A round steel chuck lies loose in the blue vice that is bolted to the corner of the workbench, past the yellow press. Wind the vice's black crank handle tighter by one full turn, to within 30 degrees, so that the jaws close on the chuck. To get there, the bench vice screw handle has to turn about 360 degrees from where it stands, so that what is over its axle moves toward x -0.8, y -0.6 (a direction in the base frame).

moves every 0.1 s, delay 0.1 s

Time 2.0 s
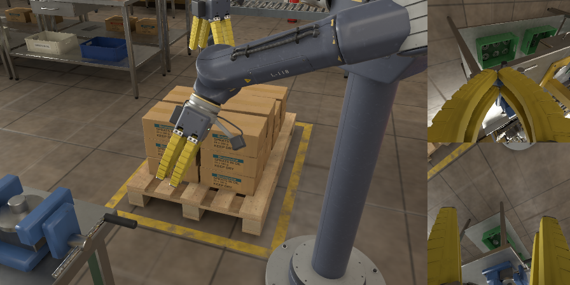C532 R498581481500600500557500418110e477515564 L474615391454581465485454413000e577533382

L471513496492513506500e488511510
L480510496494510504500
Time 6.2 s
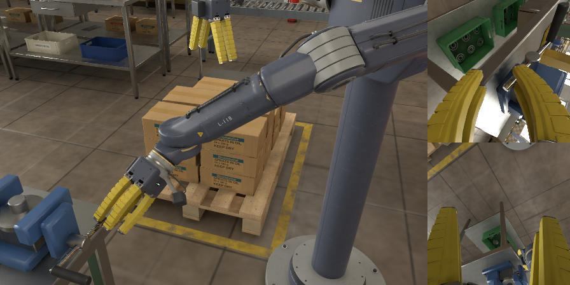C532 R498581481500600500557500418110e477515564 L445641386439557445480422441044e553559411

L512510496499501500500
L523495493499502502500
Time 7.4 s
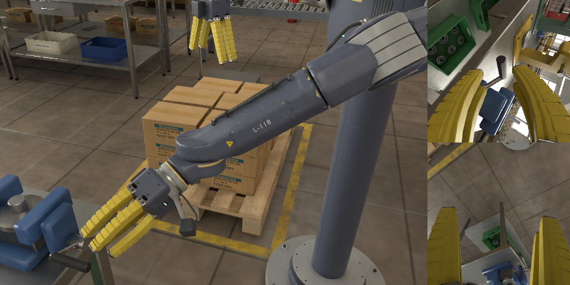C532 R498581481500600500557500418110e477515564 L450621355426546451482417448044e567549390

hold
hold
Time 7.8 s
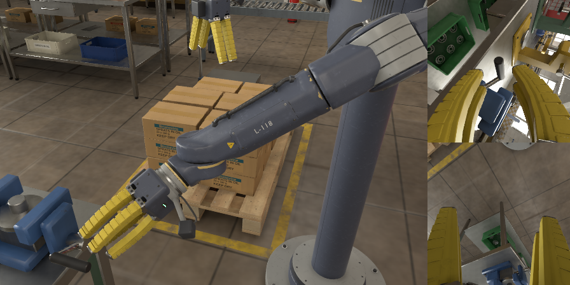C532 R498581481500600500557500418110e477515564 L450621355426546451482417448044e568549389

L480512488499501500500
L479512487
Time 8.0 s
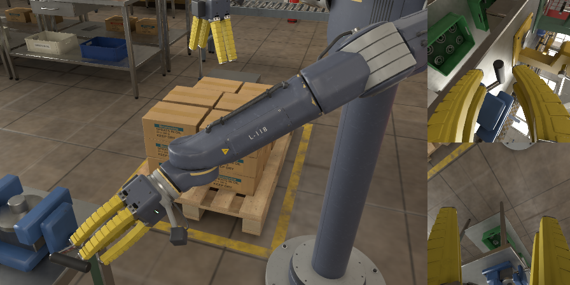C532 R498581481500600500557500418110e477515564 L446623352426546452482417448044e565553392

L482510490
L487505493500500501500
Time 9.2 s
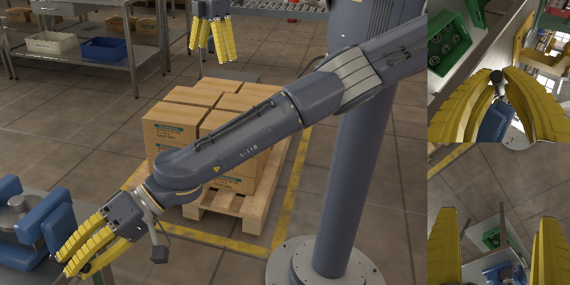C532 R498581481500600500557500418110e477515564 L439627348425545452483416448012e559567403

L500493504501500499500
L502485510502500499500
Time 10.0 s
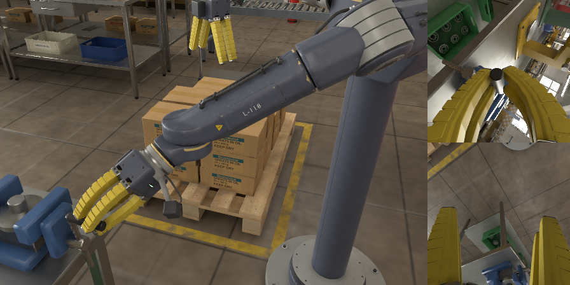C532 R498581481500600500557500418110e477515564 L445616365426552457479422440011e563544395

L510525536508499498500
L509533532509499499500
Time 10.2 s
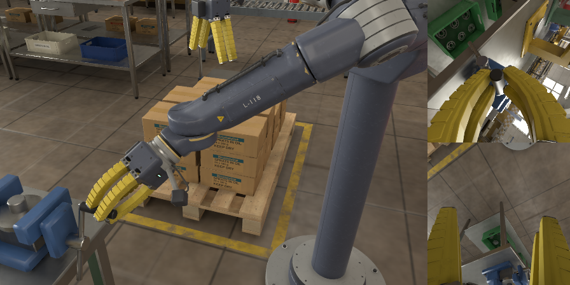C532 R498581481500600500557500418110e477515564 L447618373427555459477425438011e564541395

L507539523508499498500
L504543515508498498500
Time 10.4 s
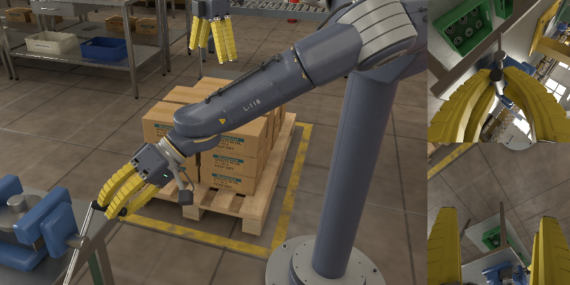C532 R498581481500600500557500418110e477515564 L449625379428558463476428434010e564542394

L501540505507498499500
L500536498506498499500
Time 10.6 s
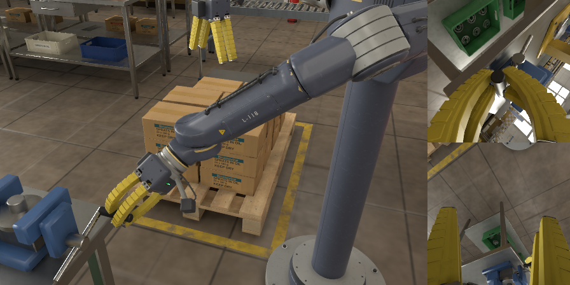C532 R498581481500600500557500418110e477515564 L449633382429561465475432431009e563547395

L499528495506498499500
L499519494504498500519
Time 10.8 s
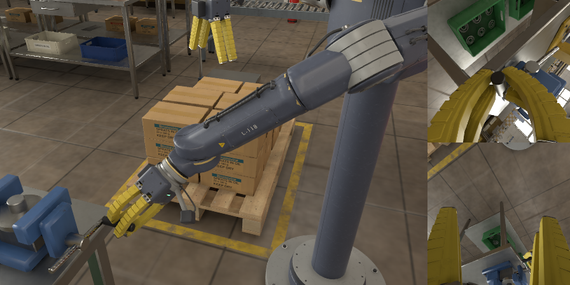C532 R498581481500600500557500418110e477515564 L449640382430563468474434429007e562553396

R500500500 L500510495
hold
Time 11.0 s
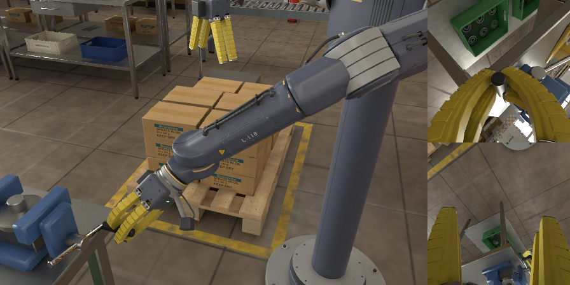C532 R498581481500600500557500418110e477515564 L449643381430564469473436428007e562556397

hold
hold
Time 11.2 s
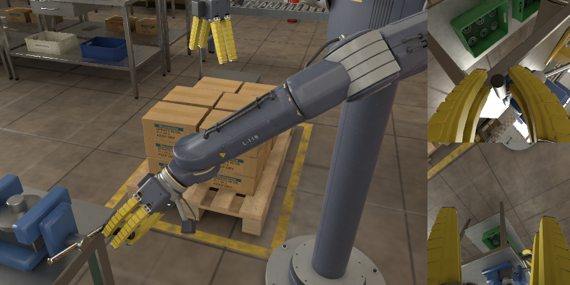C532 R498581480500600500557500418110e477515564 L449644380430564468475436427036e562557396

R500500500 L500499500
L501499500500500500540
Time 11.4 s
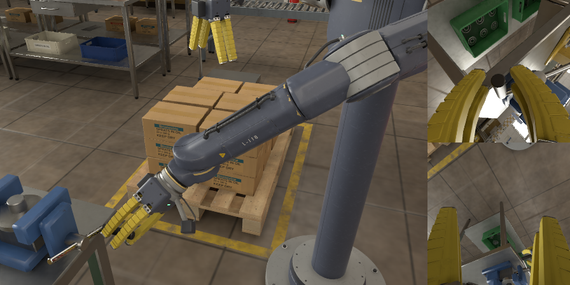C532 R498581481500600500557500418110e477515564 L449644380430564468475436427036e562557396

R500500500 L507494503500500500540
L515487507500500500540
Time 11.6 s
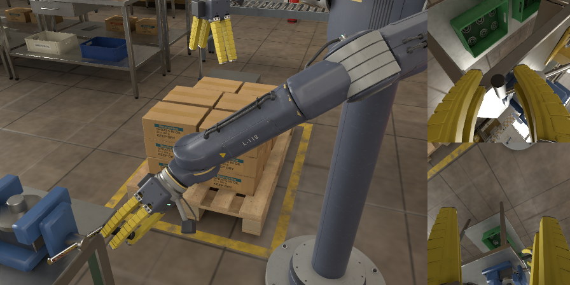C532 R498581481500600500557500418110e477515564 L450643381430564468475436427052e562557396

L522479509500499500540
L526476511501500500537
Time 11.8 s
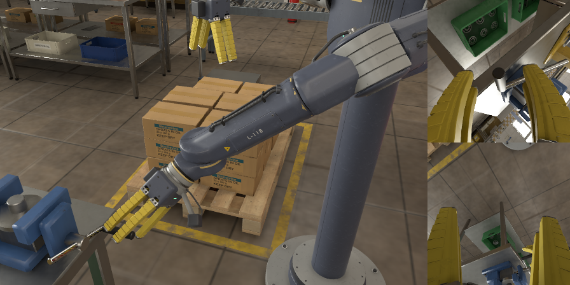C532 R498581481500600500557500418110e477515564 L454640382430564468475436427079e564553393

L527475513
L527476512500500499500
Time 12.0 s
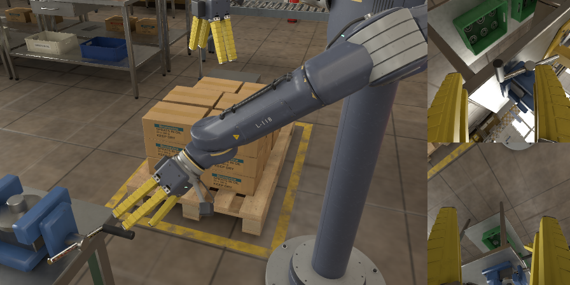C532 R498581481500600500557500418110e477515564 L460634385430564468475436427106e568547389

L522480510
L516486507
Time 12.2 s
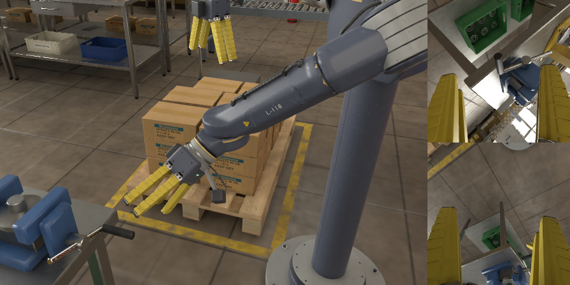C532 R498581481500600500557500418110e477515564 L465629388430564468475436427110e571540386

L508493504
hold
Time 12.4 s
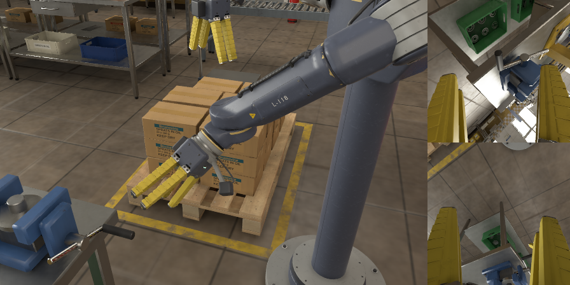C532 R498581481500600500557500418110e477515564 L468626389430564468475436427110e573536385

hold
hold
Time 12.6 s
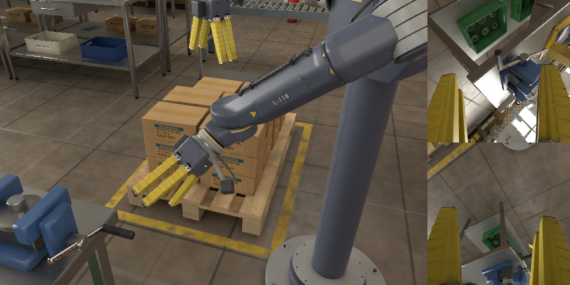C532 R498581481500600500557500418110e477515564 L468626389430564468475436427110e574535384

hold
hold
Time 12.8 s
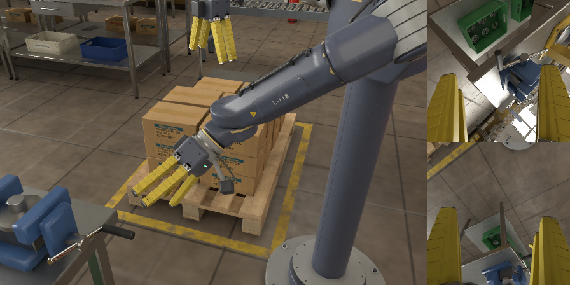C532 R498581481500600500557500418110e477515564 L468626389430564468475436427110e574535384

hold
hold
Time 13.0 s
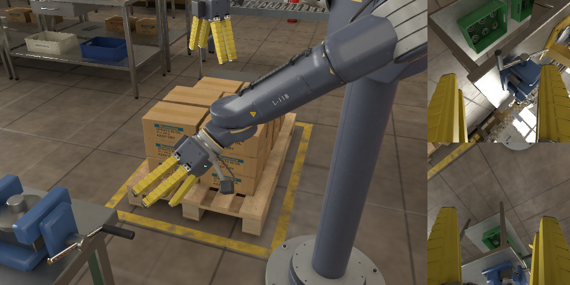C532 R498581481500600500557500418110e477515564 L468626389430564468475436427110e574535384

hold
hold
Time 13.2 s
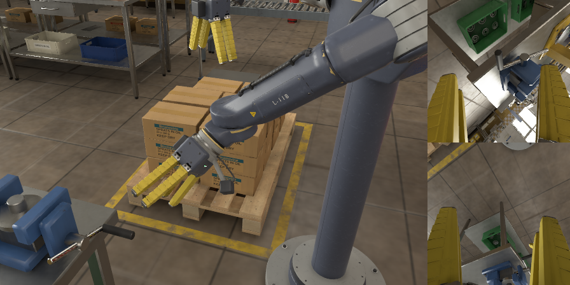C532 R498581481500600500557500418110e477515564 L468626389430564468475436427110e574535384

done
